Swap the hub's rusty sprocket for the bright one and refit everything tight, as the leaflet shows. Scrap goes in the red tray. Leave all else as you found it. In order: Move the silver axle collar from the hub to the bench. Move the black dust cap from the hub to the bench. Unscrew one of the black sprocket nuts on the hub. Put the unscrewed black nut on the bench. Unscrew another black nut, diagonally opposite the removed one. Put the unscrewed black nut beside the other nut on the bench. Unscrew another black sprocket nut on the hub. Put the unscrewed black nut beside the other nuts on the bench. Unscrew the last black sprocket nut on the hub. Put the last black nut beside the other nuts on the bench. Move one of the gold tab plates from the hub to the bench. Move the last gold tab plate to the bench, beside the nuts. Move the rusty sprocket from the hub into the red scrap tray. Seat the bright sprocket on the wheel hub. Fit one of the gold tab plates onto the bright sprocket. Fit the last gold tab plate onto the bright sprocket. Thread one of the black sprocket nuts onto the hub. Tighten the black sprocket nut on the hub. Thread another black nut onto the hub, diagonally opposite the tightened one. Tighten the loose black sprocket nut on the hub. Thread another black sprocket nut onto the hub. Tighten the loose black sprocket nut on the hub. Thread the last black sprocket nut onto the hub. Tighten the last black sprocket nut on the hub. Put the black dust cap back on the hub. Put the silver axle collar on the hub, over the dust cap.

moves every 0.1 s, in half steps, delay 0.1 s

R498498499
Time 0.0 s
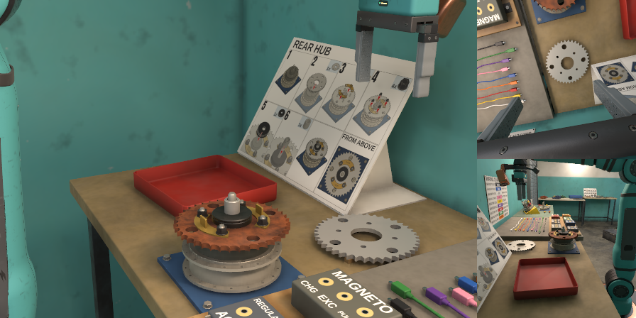C519 R551544458500600500454500589110

E490505
E468517
R497498501 E443530
E432536
E443530
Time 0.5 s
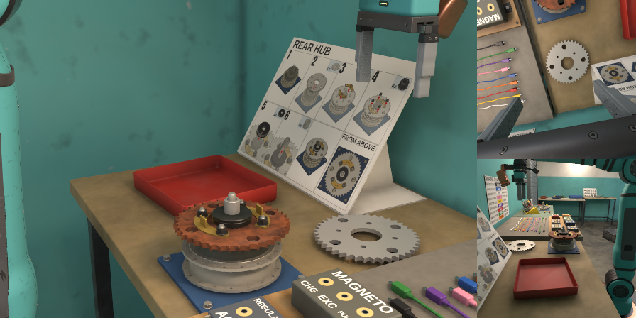C519 R551544458500600500454500589110

hold
hold
hold
hold
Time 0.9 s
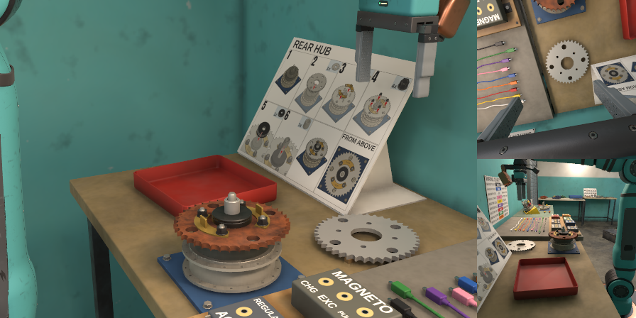C519 R551544458500600500454500589110

hold
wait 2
B498497500
B494490500
B488479500
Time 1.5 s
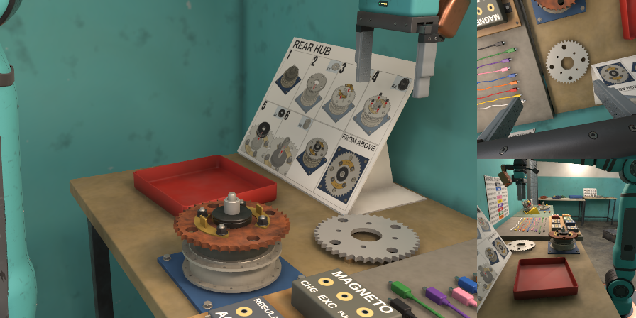C519 R551544457500600500454500589110

B482468500
B476459500
B472452500
B469446500
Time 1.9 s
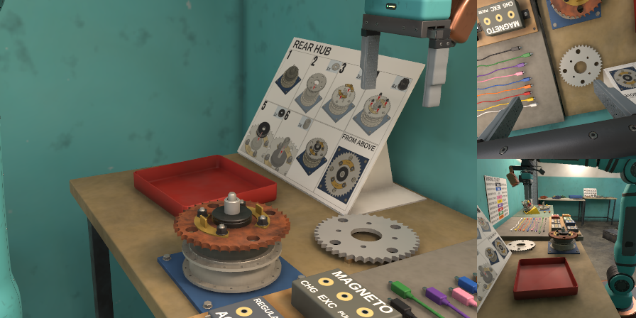C519 R550544439500600500454500589110

B467442500
B465440500
B465440500
B467443500
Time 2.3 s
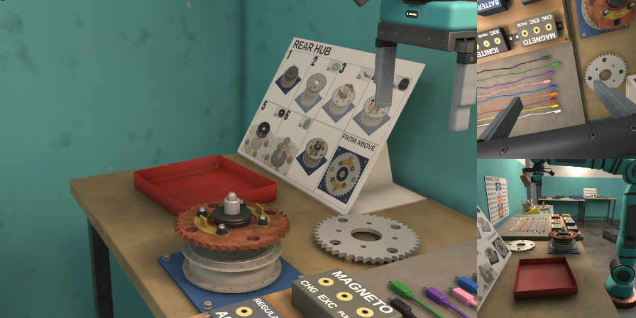C519 R549544411500600500454500589110

B470448500
B474454500
B478462500
B483472500
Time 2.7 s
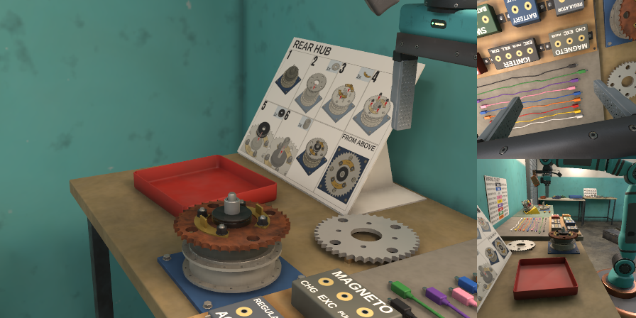C519 R548544388500600500454500589110

B489482500
hold
hold
hold
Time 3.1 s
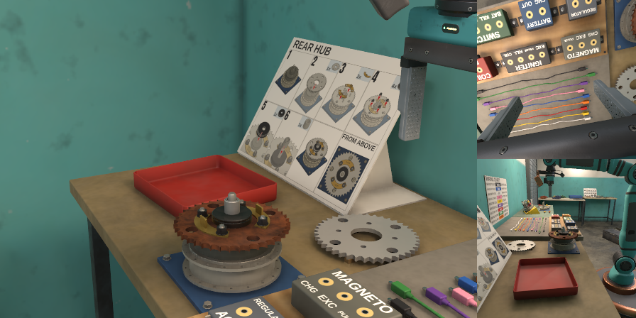C519 R548544383500600500454500589110

hold
R496498500
R487502511
R474510527500500500487
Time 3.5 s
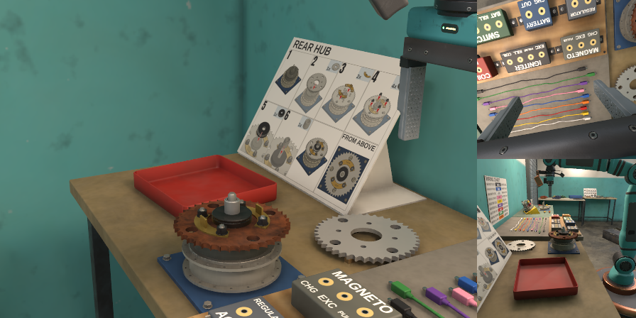C519 R547545384500600500454500589110

R449522555
R425532578500500500485
R405540600
R398544609500500500489
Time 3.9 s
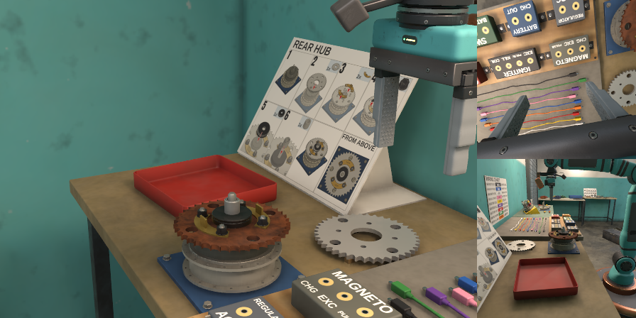C519 R537550395500600500454500589088

R394546612
R393548614502500501490
R393548614
R393548614503500499490
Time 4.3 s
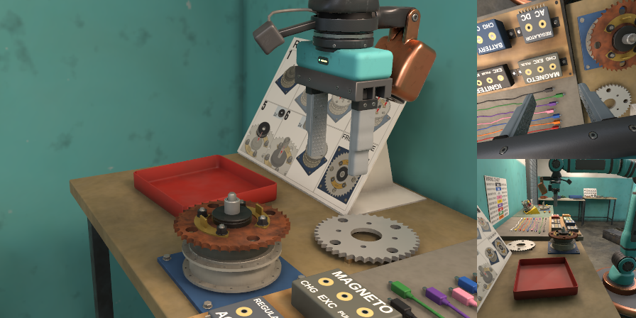C519 R520558414500600499454501589067

R393548613
R394546612502500501487
R398546609502500501500
R405544604
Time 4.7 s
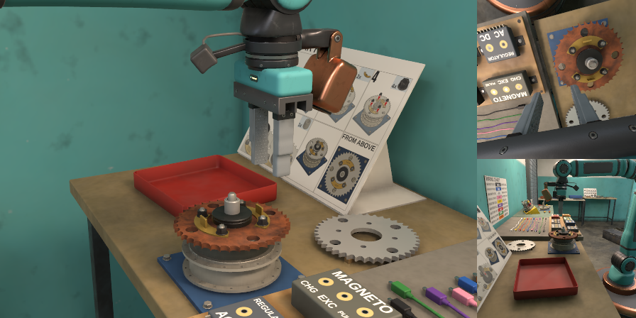C519 R503566432500600499454501589044

R422536584
R444524559
R468512531
hold
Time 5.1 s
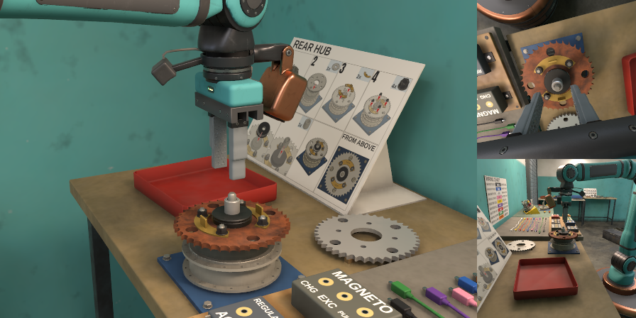C519 R493571444501600500454501589044

R494500503
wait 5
R499496497
hold
hold
R505508496
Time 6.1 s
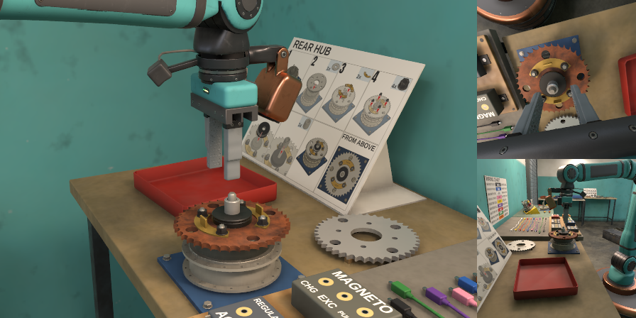C519 R492571444500600500454500589044

R510524494
R515546492
R515558492
R513558493
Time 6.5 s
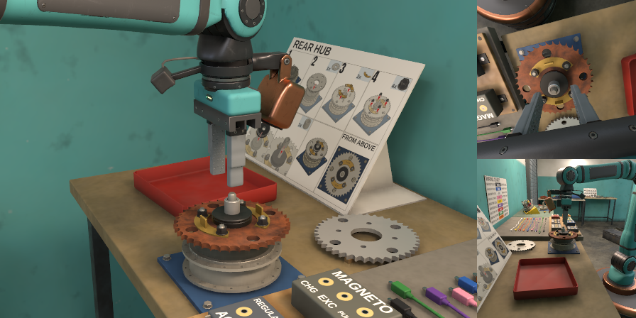C519 R494576444500600500454500589044

R505548494
R502528496
hold
hold
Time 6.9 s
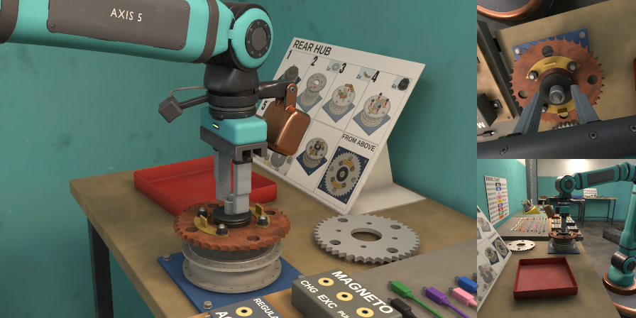C519 R495584443500600500454500589044

hold
R498498499500500500460
R498498499500500500460
R498498499500500500466
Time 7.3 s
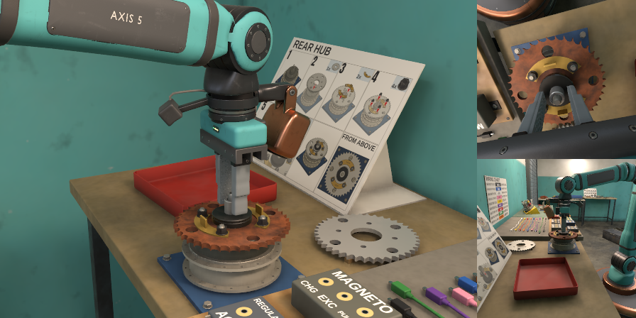C519 R495584443500600500454500589022

hold
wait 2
R499480497
R498462499500498500500
R497438505500488500500
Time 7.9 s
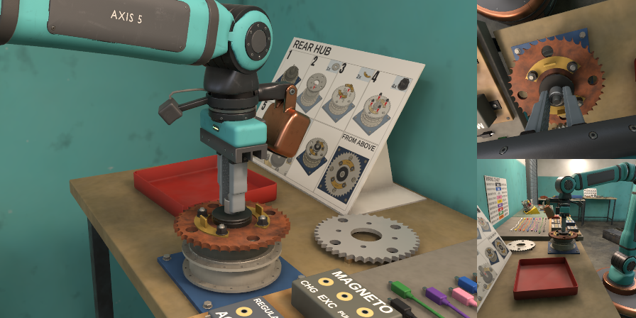C519 R495582443500600500454500589021

R495430522500472500500
R491444566500444500500
R486468613500420500500
R484494646500400500500
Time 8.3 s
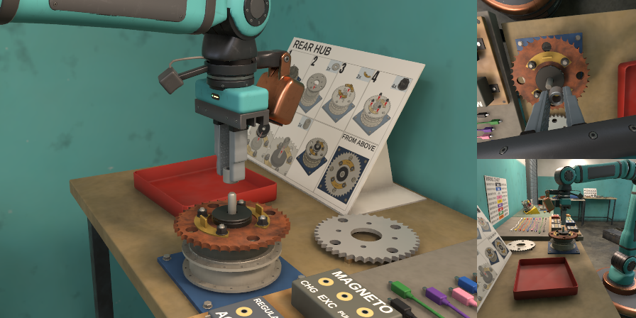C519 R494572452500600500432500574021

R481514656500388500500
R482542646501378502500
R484572626501370502500
R488610591501368502500
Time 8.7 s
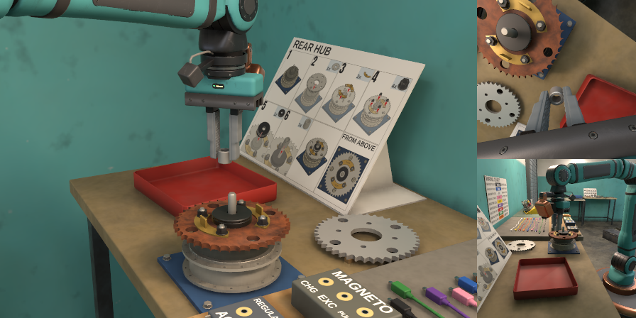C519 R492578477500600499401501515021

R493634558502376502500
R495640528502408502500
R498626510502442500500
R500596500
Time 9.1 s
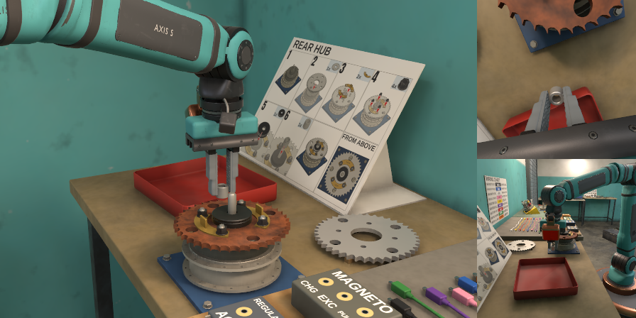C519 R491600485500600500409500458021

R499562497
R499530497
R499512497500500500519
hold
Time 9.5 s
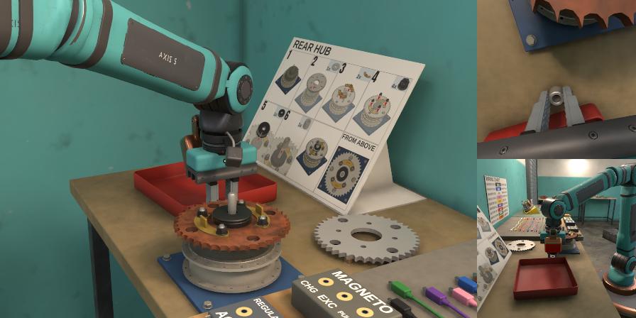C519 R491608485500600500411500454022

R499498497
hold
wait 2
R499482497
R499462497
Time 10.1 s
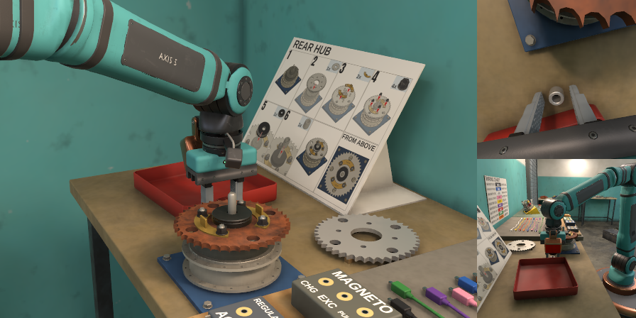C519 R491608484500600500411500454040

R499426497502510501500
R500396496500526500513
R502370483500558500500
R503358464500588500515
